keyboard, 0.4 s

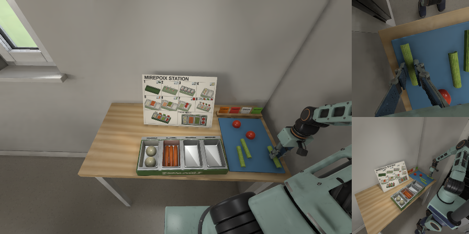R 497 668 355, 0 100 0, -100 0 0, 20. Base. Camera 1579, 0 74 67, 100 0 0

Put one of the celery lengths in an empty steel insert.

> a89 r30 s19 x5
